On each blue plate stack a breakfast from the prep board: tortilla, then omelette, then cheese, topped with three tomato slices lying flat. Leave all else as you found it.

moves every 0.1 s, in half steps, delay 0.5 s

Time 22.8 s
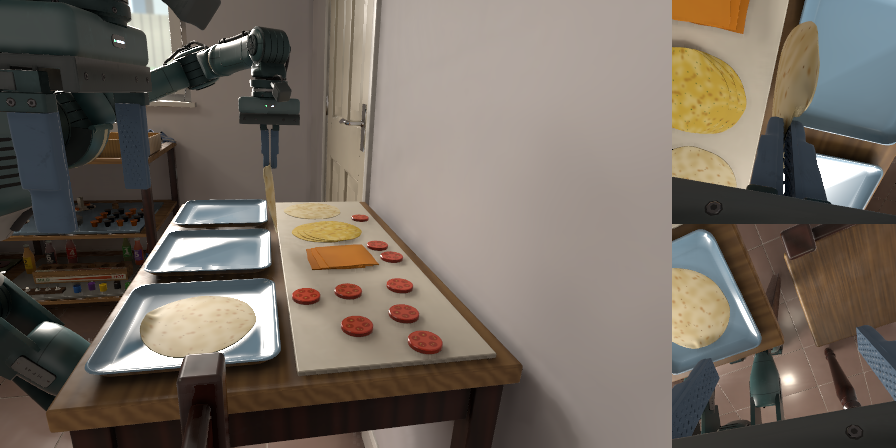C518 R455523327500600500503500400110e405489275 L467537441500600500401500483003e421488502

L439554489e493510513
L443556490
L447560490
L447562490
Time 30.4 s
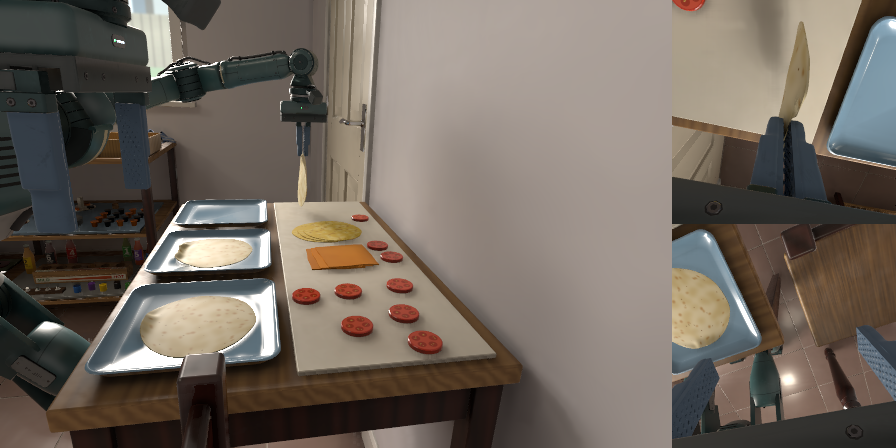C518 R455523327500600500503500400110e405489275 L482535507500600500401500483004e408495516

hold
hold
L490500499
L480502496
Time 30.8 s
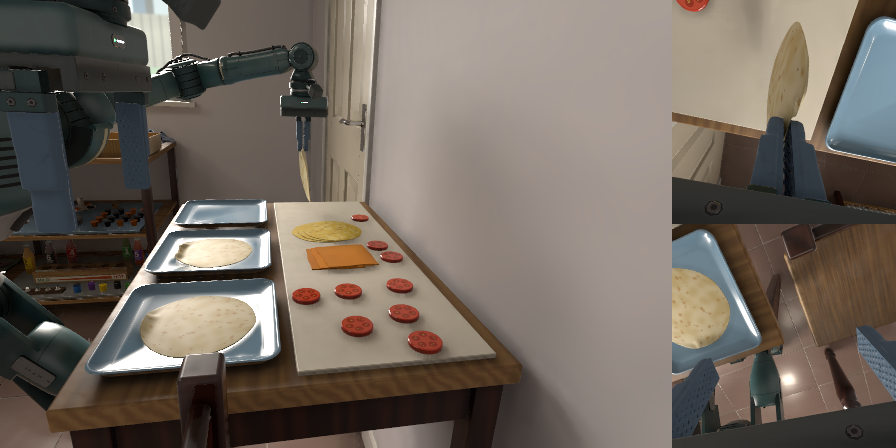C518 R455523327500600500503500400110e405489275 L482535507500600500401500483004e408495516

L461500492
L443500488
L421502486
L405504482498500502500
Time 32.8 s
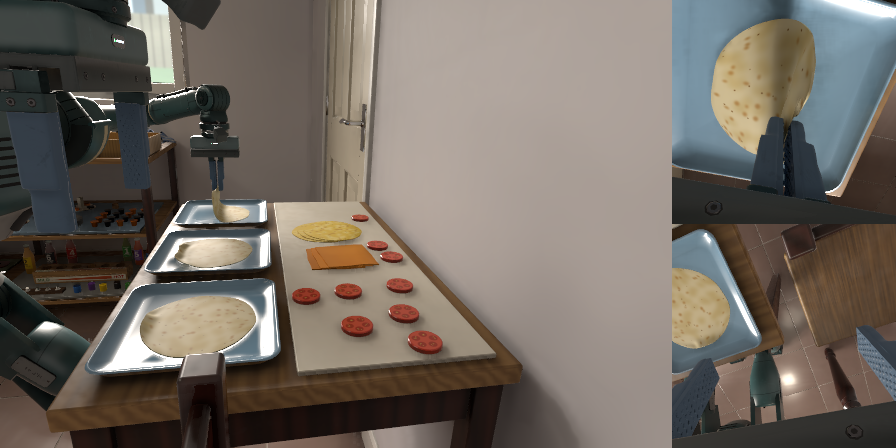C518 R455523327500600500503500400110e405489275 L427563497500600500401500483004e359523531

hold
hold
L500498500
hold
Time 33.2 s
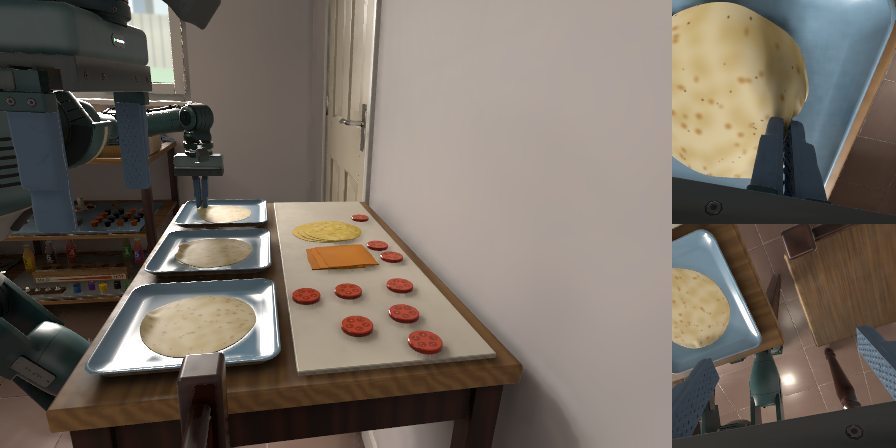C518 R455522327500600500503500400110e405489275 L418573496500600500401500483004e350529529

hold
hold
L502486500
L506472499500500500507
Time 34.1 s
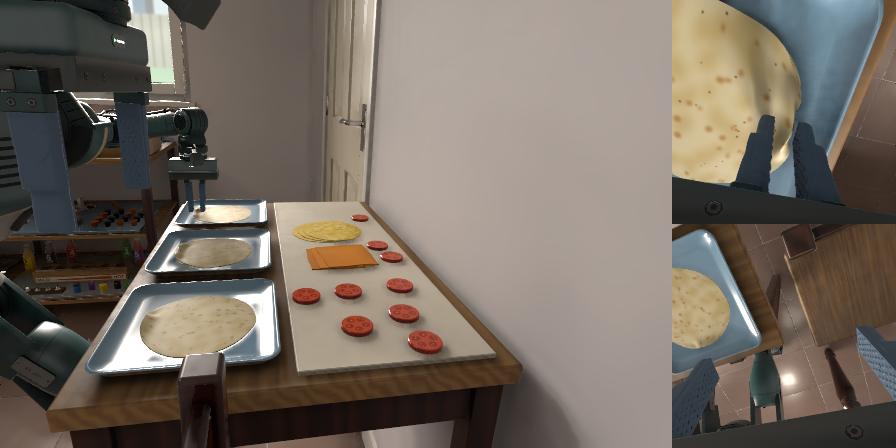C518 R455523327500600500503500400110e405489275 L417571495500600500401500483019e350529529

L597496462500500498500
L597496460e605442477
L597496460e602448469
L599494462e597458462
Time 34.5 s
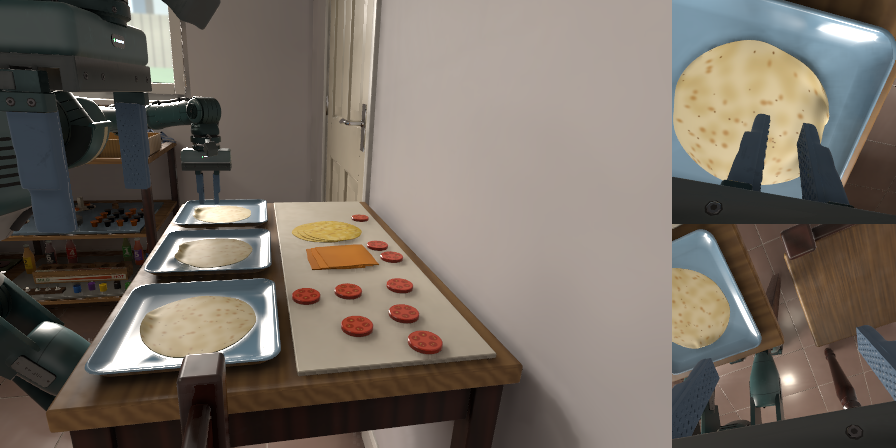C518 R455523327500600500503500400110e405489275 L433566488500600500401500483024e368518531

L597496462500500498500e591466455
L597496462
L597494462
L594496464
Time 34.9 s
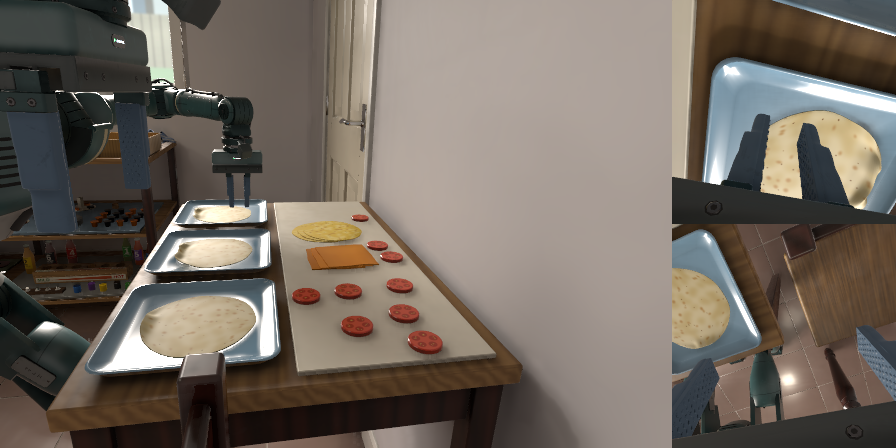C518 R455522327500600500503500400110e405488275 L451565481500600500401500483024e391505527

L588496467500500498500
L565496475e549494455
L542498484e529496471
L519500494e511496487
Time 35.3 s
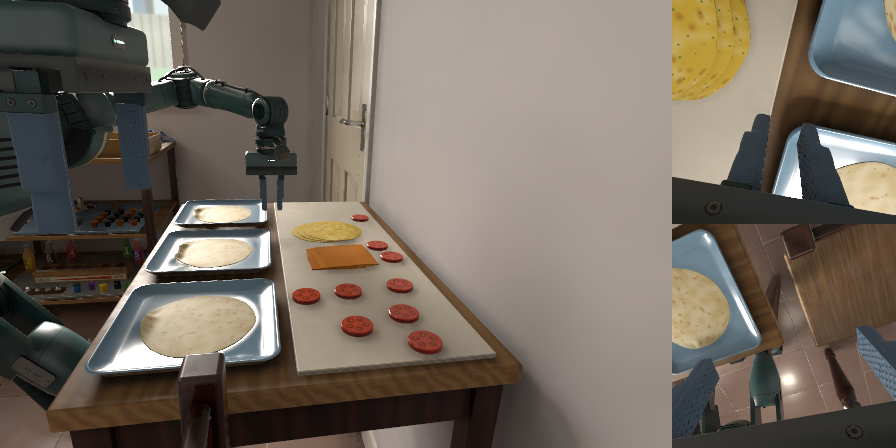C518 R455523327500600500503500400110e405489275 L472564472501600500401501483024e410500516

Le502500498
hold
L500500502
L500502500
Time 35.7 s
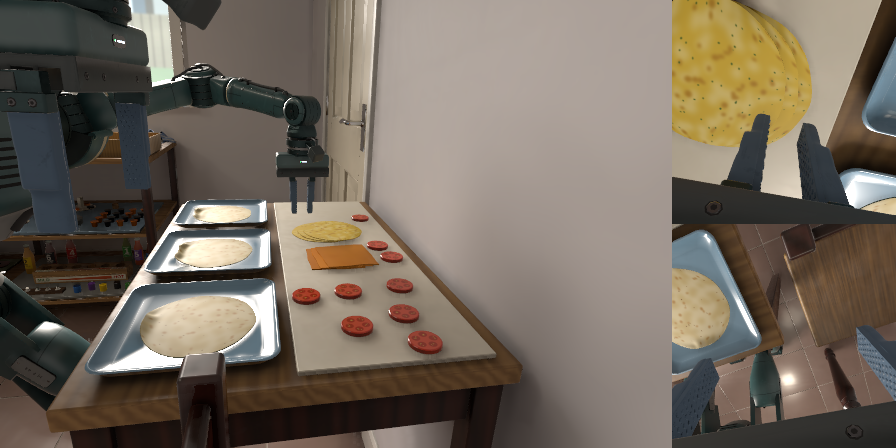C518 R455523327500600500503500400110e405489275 L486564466501600500401501483024e422499506

L500510498
L500522496
L502538496
L503548494
L502540496
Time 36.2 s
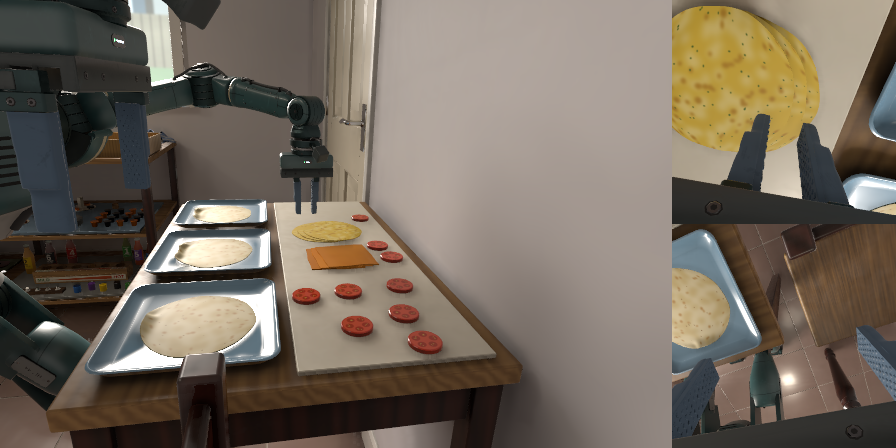C518 R455523327500600500503500400110e405488275 L487564466502600500401502483024e422499506

L500524498500500498500
L500510500
hold
hold
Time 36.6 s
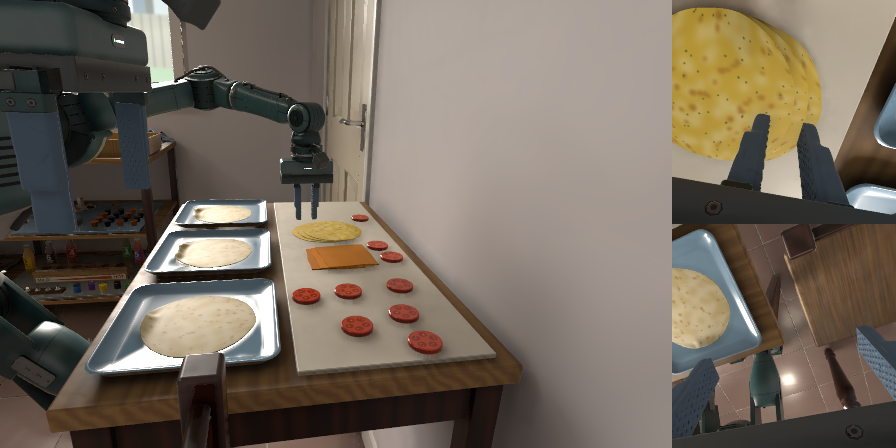C518 R455523327500600500503500400110e405488275 L487570465501600500401501483024e423502505

L504504500500500502488
L508504503500500502476
L508504503
L506504503
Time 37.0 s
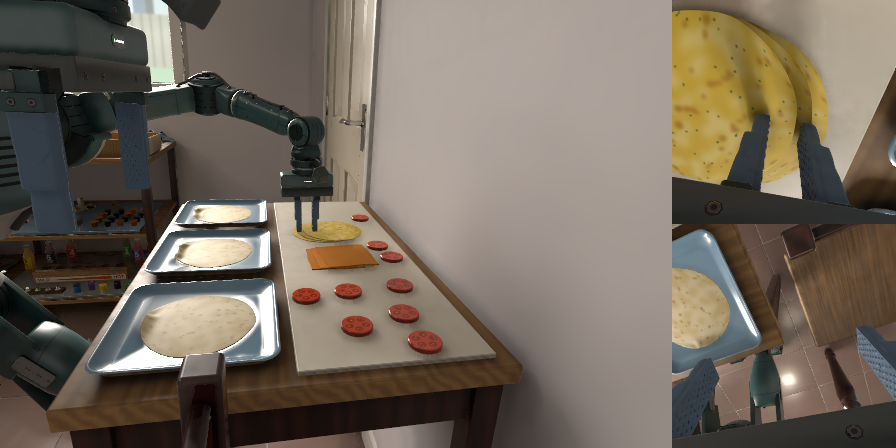C518 R455523327500600500503500400110e405488275 L487574465503600500401503483024e424503505

L504504500
L504504500
L504504502
L504502502
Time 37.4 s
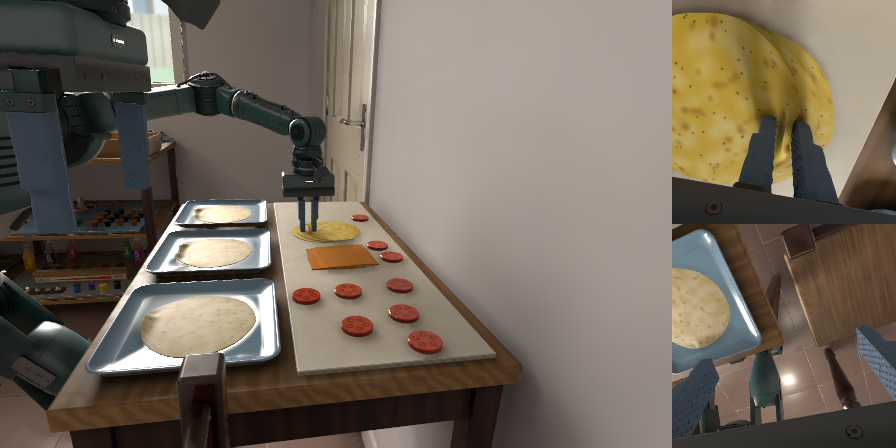C518 R455523327500600500503500400110e405488275 L489574465502600500401502483005e425503505

L504494502
L504482500e500488496
L512460501e503480490
L520442502500500502500e506476485
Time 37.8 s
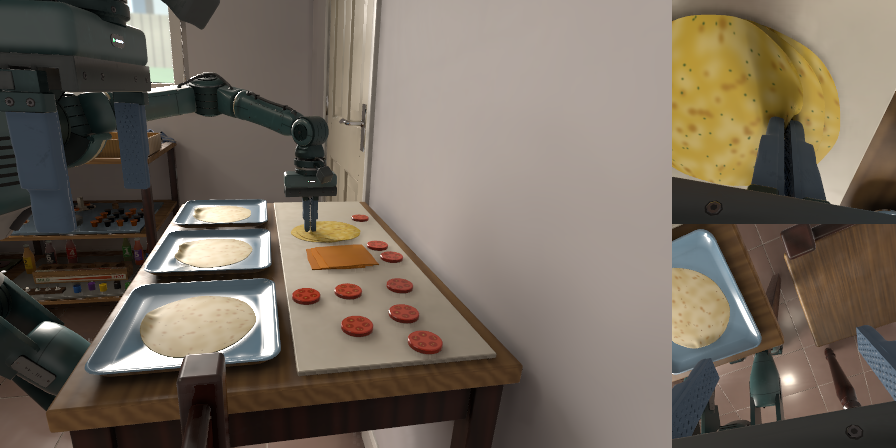C518 R455523327500600500503500400110e405488275 L489574465502600500401502483003e425504504

L526430505e510476481
L526424505500500502500e510476479
L520418504500500502500e508472479
L512418503500500502500e504470480
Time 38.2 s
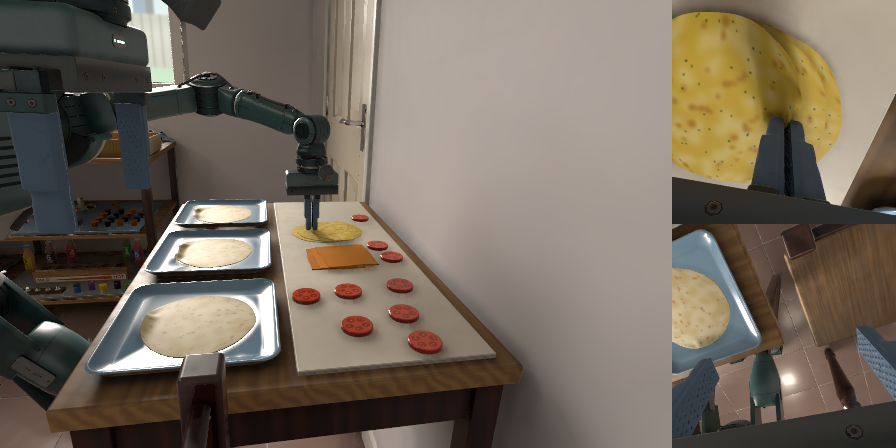C518 R455523327500600500503500400110e405489275 L491570465502600500401502483003e425502503

L506422501e500470484
L502432500e499474486
L502450500e499480490
L500470500
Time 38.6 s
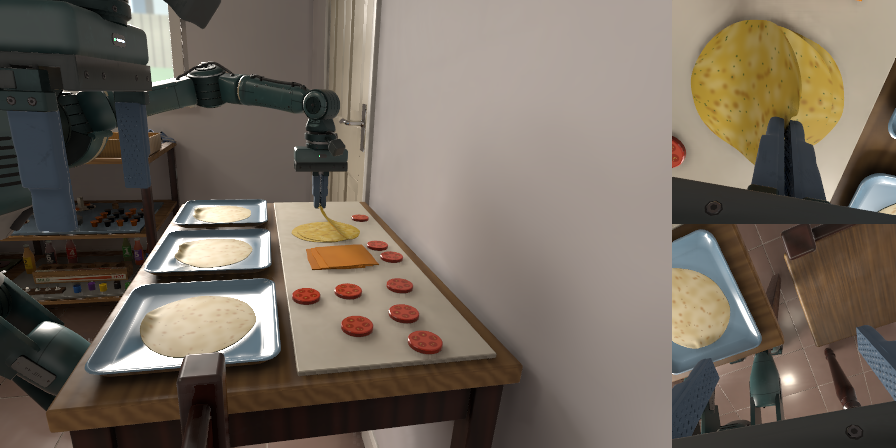C518 R455523327500600500503500400110e405488275 L495556466500600500401500483003e427496499

L500486500
hold
hold
hold
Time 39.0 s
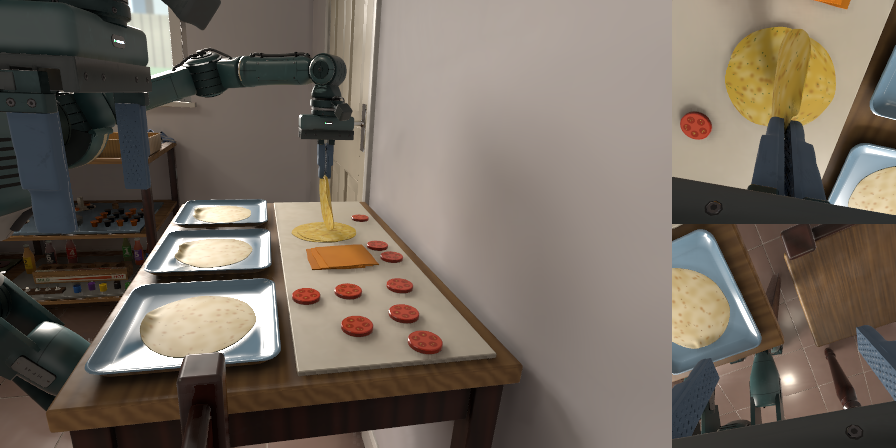C518 R455522327500600500503500400110e405489275 L497540466500600500401500483003e427491496

hold
hold
hold
hold
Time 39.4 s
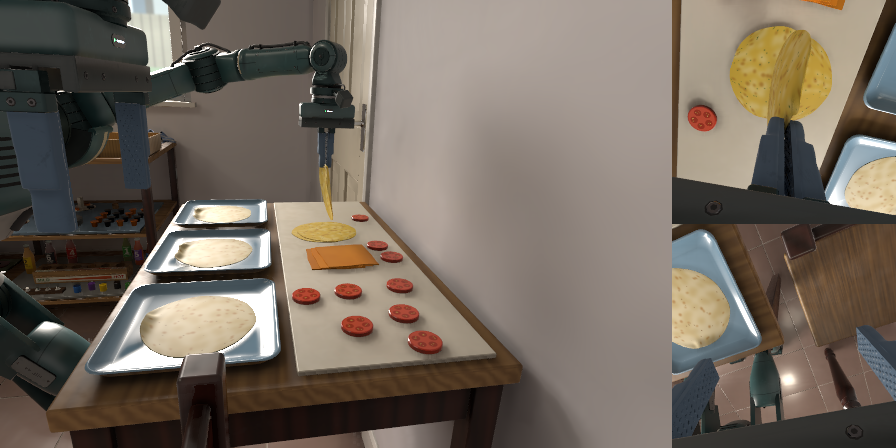C518 R455523327500600500503500400110e405489275 L497538466500600500401500483003e427490496

L497500492
L496500479
L492500459
L488500438
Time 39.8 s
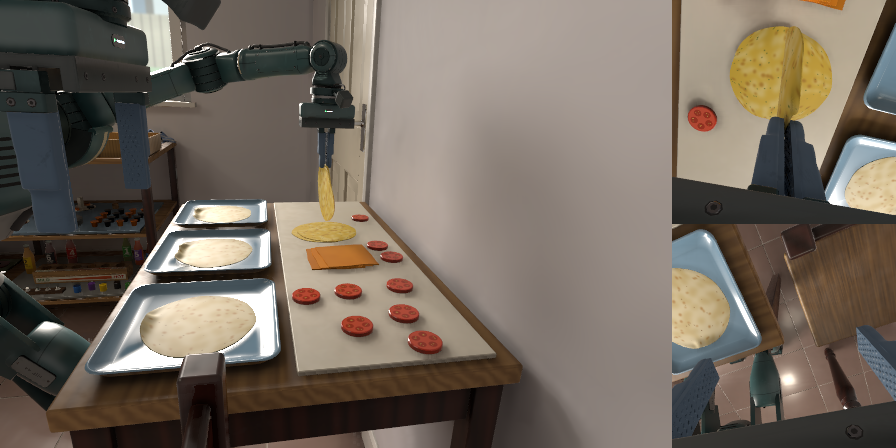C518 R455523327500600500503500400110e405489275 L497538466500600500401500483003e427490496

L483500418e513488473
L480500401e516484463
L477500391e519486456
L478500389e521488450
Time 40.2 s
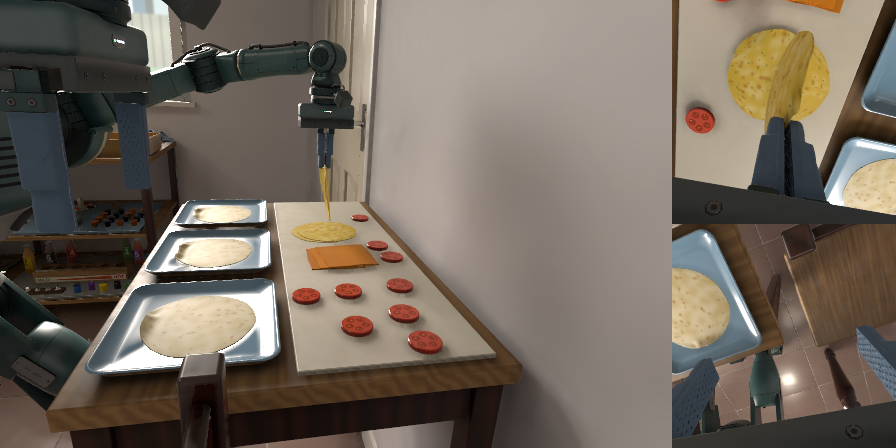C518 R455523327500600500503500400110e405489275 L496538462500600500401500483003e427490495

L478500387e522490444
L476500387e521490438
L476502387e519492434
L478500389e518494427
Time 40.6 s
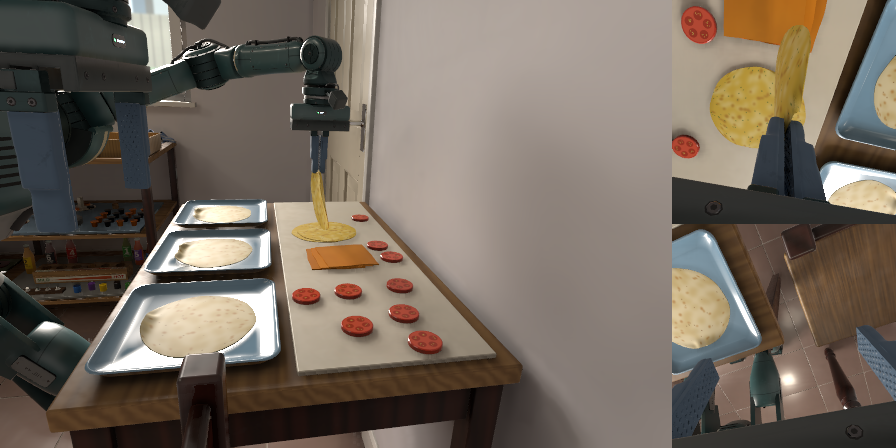C518 R455522327500600500503500400110e405488275 L492538445500600500401500483003e431487488

L478500389e516496423
L478500387e513498419
L478500387e509500412
L476500389e504502410
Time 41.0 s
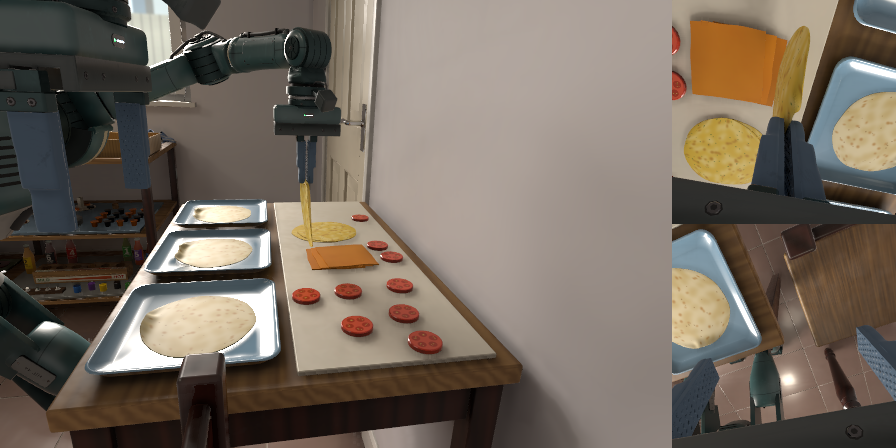C518 R455523327500600500503500400110e405489275 L486538418500600500401500483003e435485474

L475504399
L475508413
L470520439
L462530462
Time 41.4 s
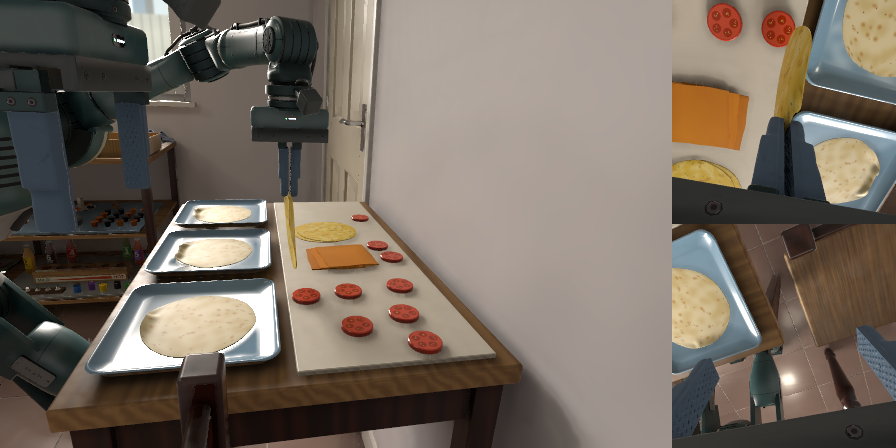C518 R455522327500600500503500400110e405488275 L481538397500600500401500483003e438484457

L450540479e500498504
L439546485e501496512
L437550489e503500512
L439554489e503504506
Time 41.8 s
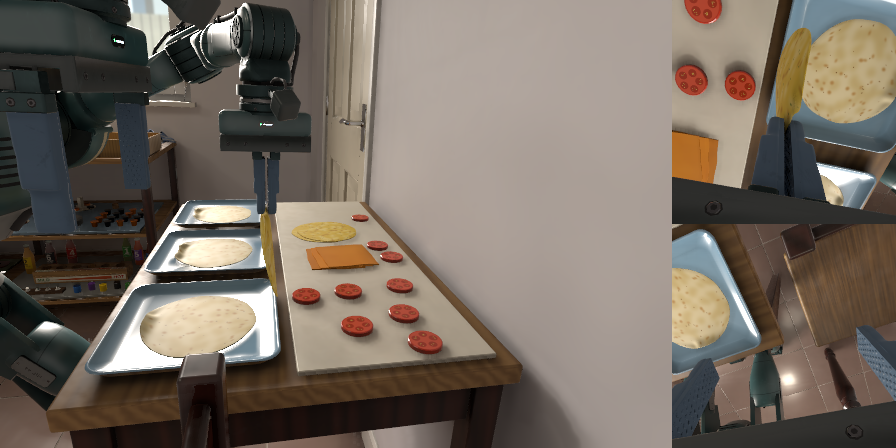C518 R455523327500600500503500400110e405489275 L476540377500600500401500483003e438486442

L441558490
L445562490
L449562491
L451560491
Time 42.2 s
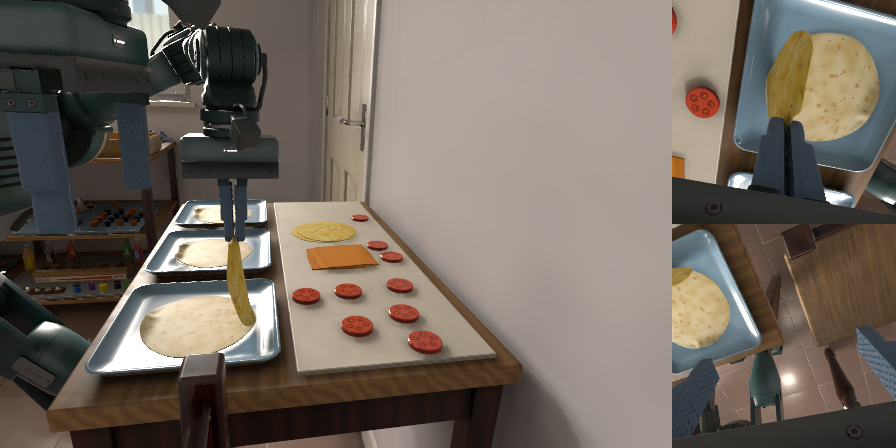C518 R455522327500600500503500400110e405488275 L463550372500600500401500483003e438486443

L453552491e500508484
L457542491
L470530495
L482522498500500500514
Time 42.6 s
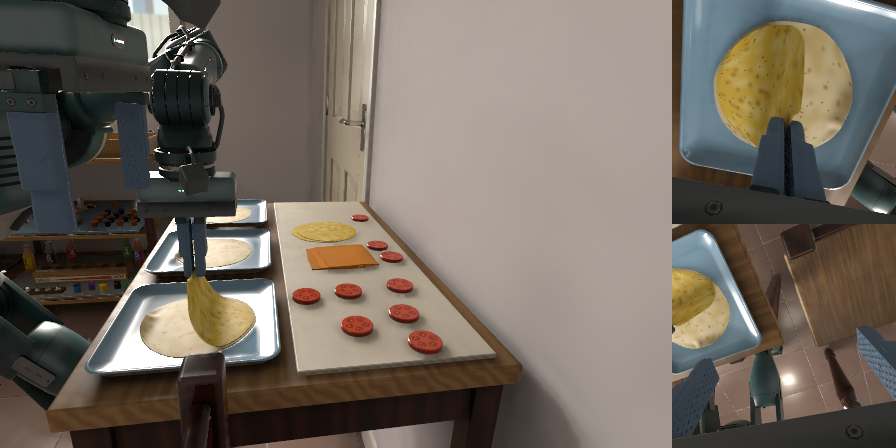C518 R455523327500600500503500400110e405488275 L452562370500600500401500483003e439489443

hold
L498500500
hold
hold
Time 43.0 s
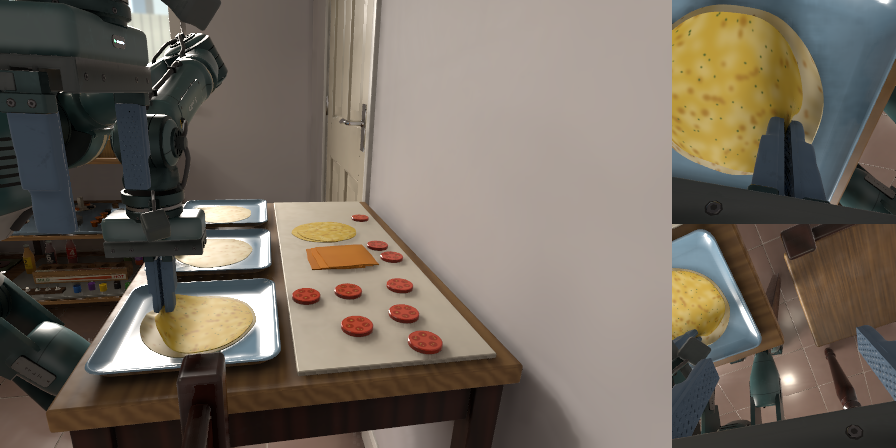C518 R455523327500600500503500400110e405489275 L443572368500600500401500483003e439490440

hold
L502484500
L503470506500500500507
L513466532
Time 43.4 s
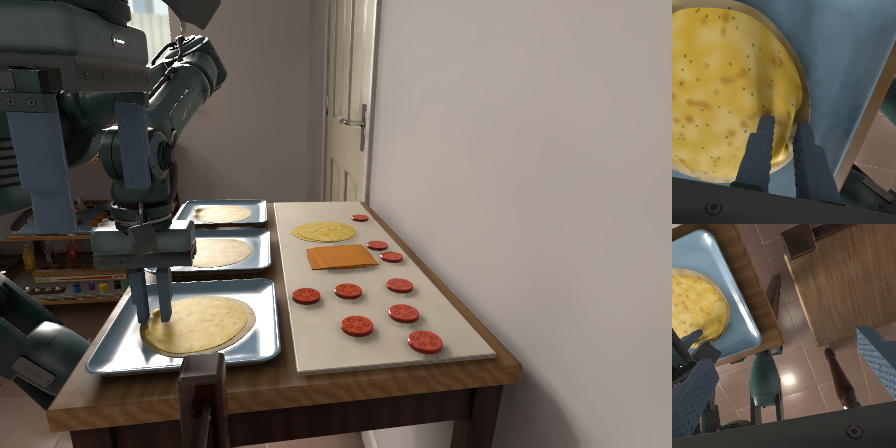C518 R455523327500600500503500400110e405489275 L441574368500600500401500483017e439491439

L524474557
L536484580e500484576
L542492595e497488586
L544496599e494496590
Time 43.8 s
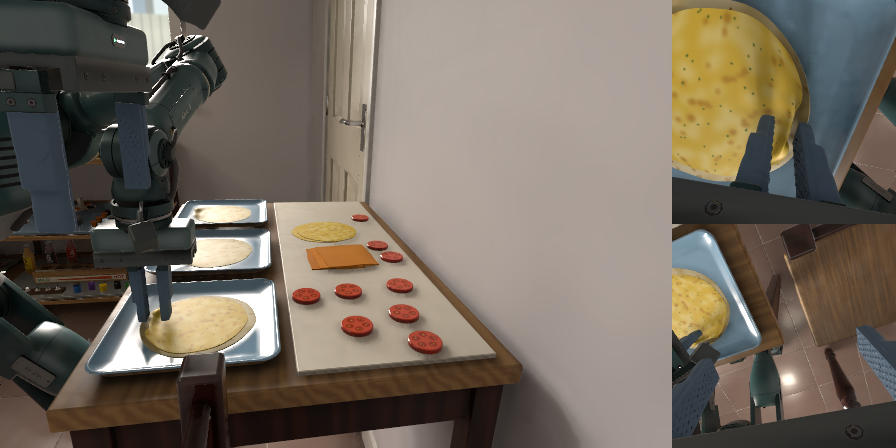C518 R455523327500600500503500400110e405489275 L442570369500600500401500483021e439489441

L544498601e490502589
L544498599e485502587
L544498599e481504582
L544498599e478506578
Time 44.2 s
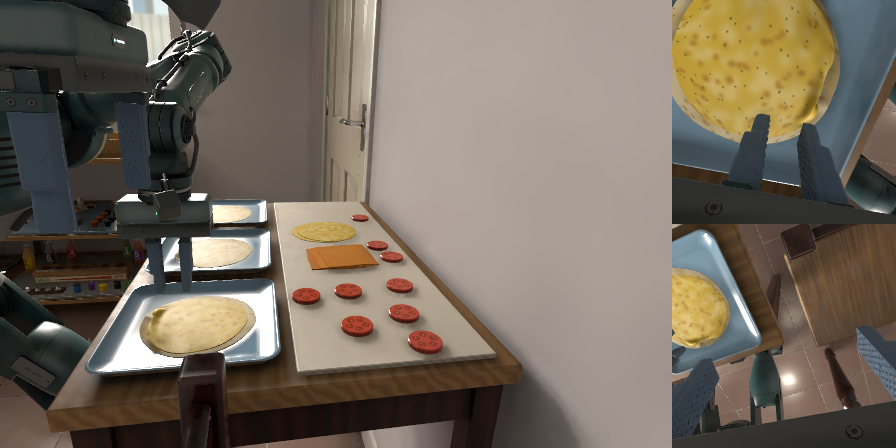C518 R455523327500600500503500400110e405489275 L449566384500600500401500483024e439486456

L544498601500500498500e474506576
L544498599
L544498599
L544500599
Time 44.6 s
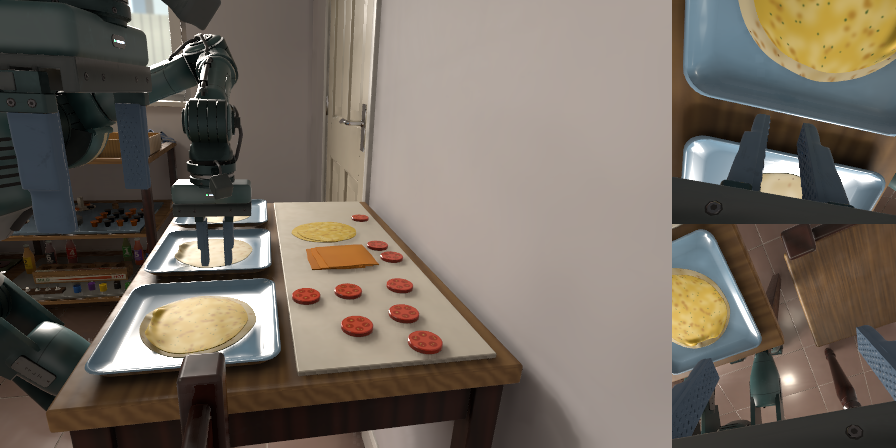C518 R455523327500600500503500400110e405489275 L457566403500600499401500483024e436487475

L546498599e472514551
L544498601e473510543
L544498599502500498500e474510539
L542498597e478514534
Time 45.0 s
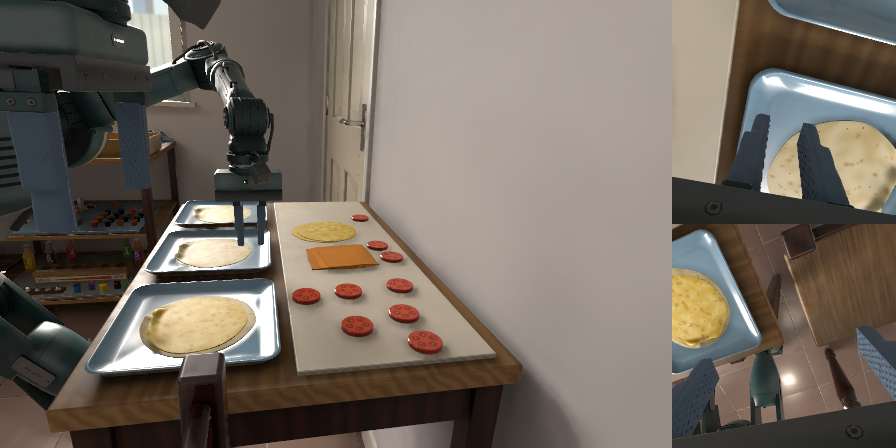C518 R455523327500600500503500400110e405489275 L468565427501600499401501483024e430490490

L541498591e483514526
L531498568e488510517
L519500544e493506509
L510500521
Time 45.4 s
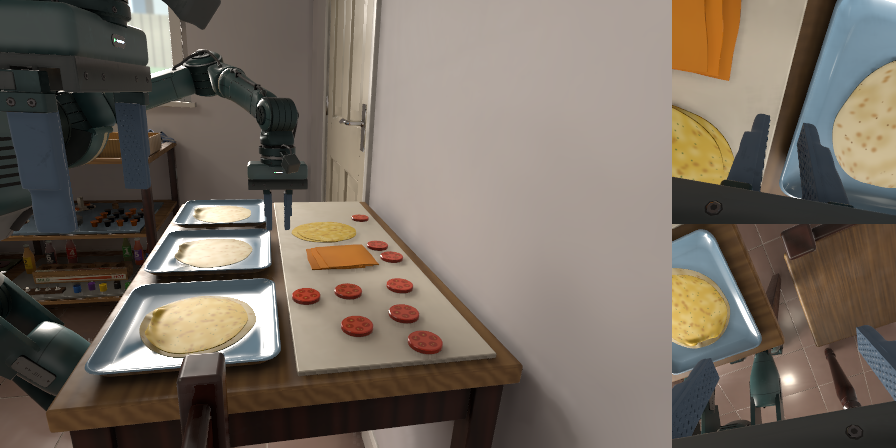C518 R455523327500600500503500400110e405489275 L478565448501600500401501483024e424493501

hold
hold
hold
hold
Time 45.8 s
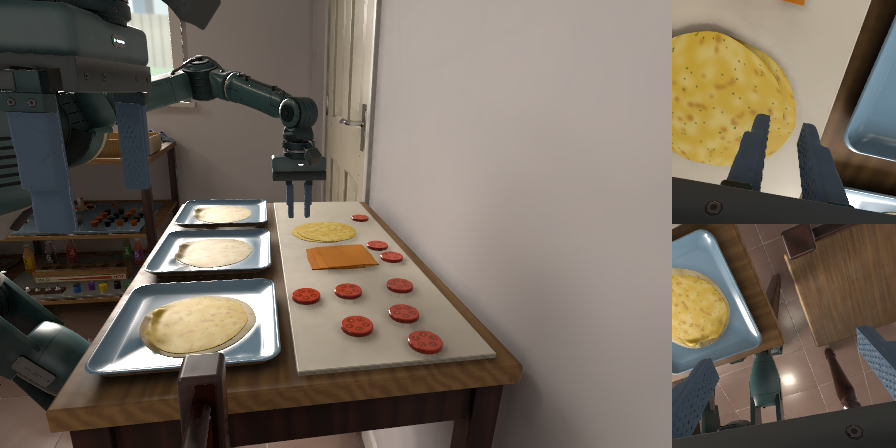C518 R455523327500600500503500400110e405489275 L484564463501600500401501483024e422495505

L498510498
L498522498
L498538500
L498546502
L498540500
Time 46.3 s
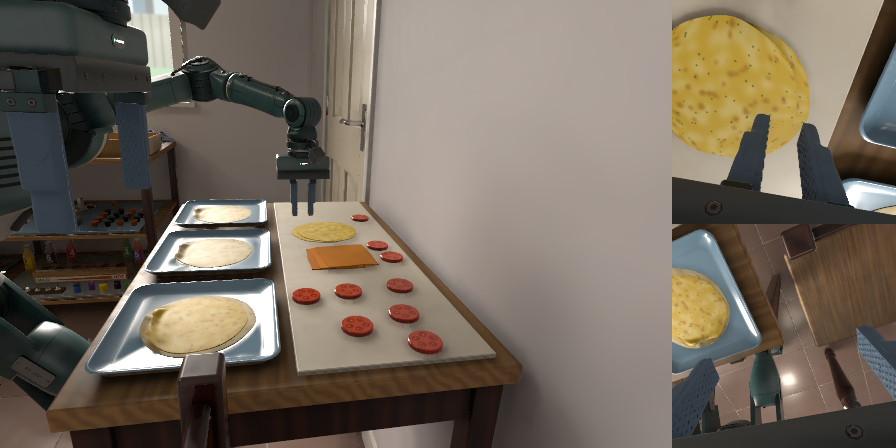C518 R455523327500600500503500400110e405489275 L485564464502600500401502483024e422495505

L500524500
L500510500
L500504500
hold
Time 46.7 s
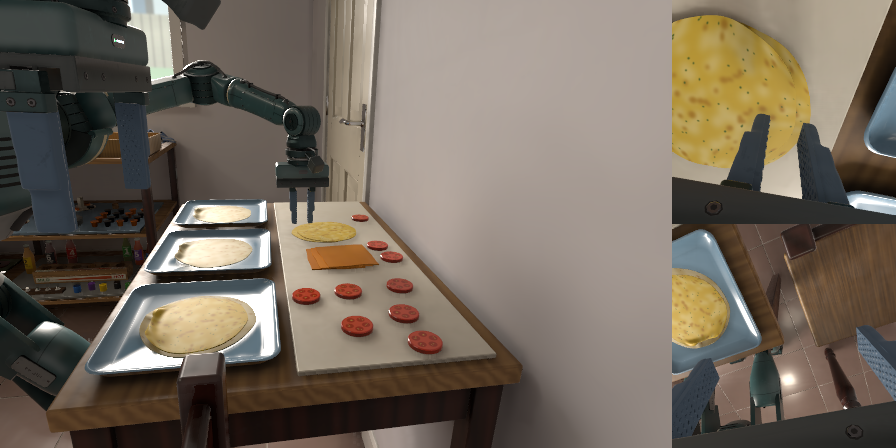C518 R455523327500600500503500400110e405489275 L484573464501600500401501483024e423498505

hold
L504504500500500500488
L508504503500500500476
L510504503
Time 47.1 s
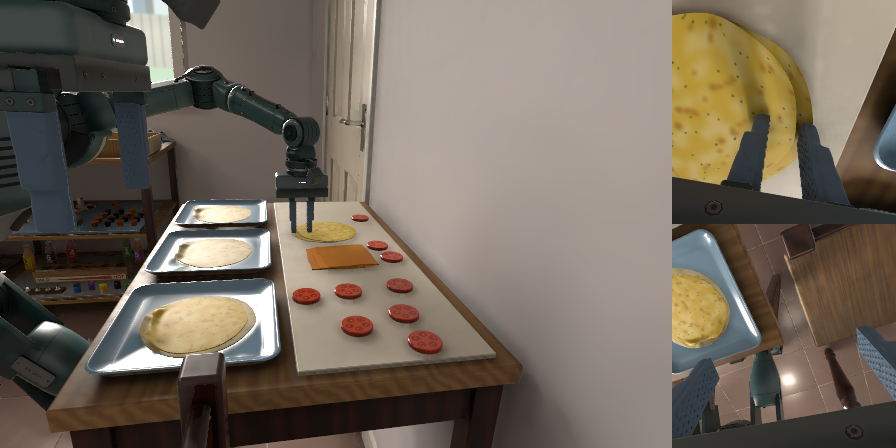C518 R455523327500600500503500400110e405489275 L485574464502600500401502483023e423500505

L508504501
L504504500
L504504500
hold
L502502500
L502494500
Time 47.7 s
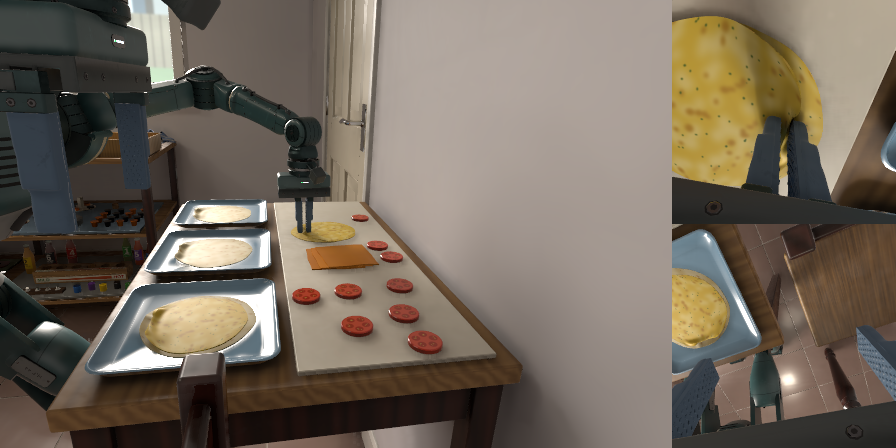C518 R455523327500600500503500400110e405489275 L486574464502600500401502483003e424500504

L506482501
L512460501e501480492
L520442504500500502500e503474486
L526428505e506474483
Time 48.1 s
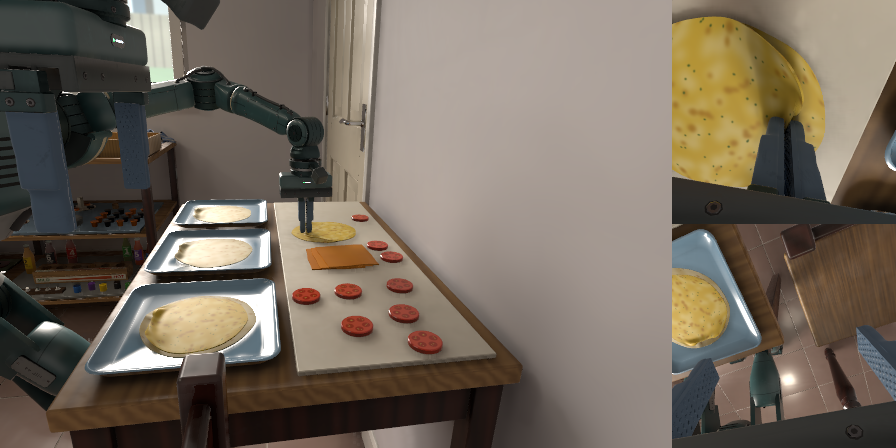C518 R455523327500600500503500400110e405489275 L487574464502600500401502483003e424500504

L526424505500500502500e506476481
L520420502500500502500e504472480
L512418503
L506422501
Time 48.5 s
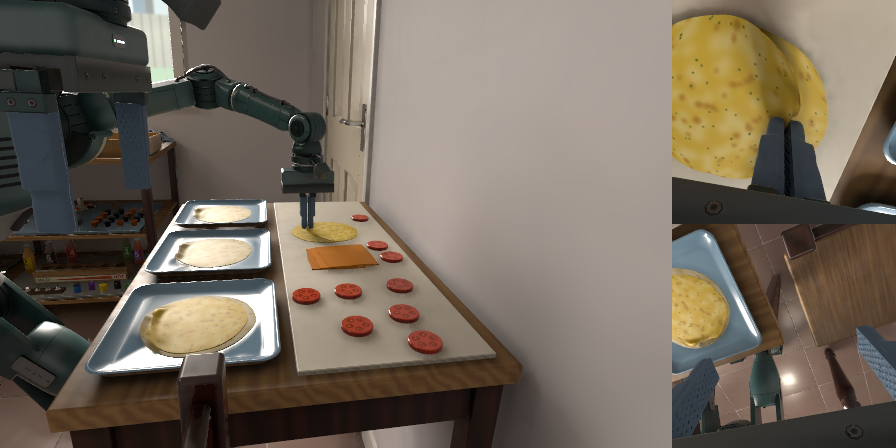C518 R455522327500600500503500400110e405488275 L489567465502600500401502483003e424497502

L502432500
L500450500
L500470500
L500488500
